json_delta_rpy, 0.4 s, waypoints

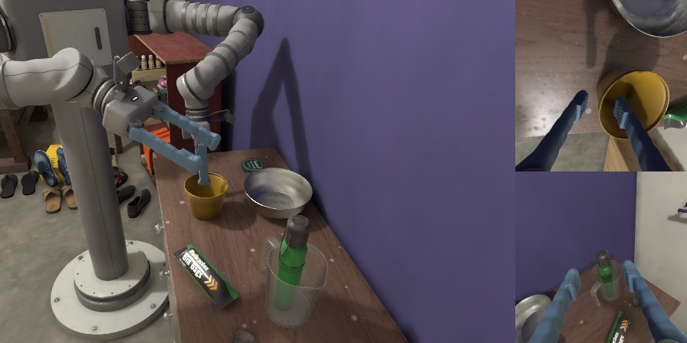R 739 -105 351, 84 41 -35, 43 -90 -1, 66. L 516 94 88, 23 -10 -97, 81 -53 25, 42. Camera 1138 -456 673, -51 66 -56, 75 66 9

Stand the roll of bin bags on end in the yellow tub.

{"right": {"position": {"x": -6.6, "y": 2.8, "z": 21.2}, "rotation": {"roll": -2.4, "pitch": 9.0, "yaw": -8.5}, "grip": 0.70}, "left": {"position": {"x": -19.7, "y": 12.1, "z": 66.7}, "rotation": {"roll": -0.5, "pitch": 0.0, "yaw": 0.0}}}
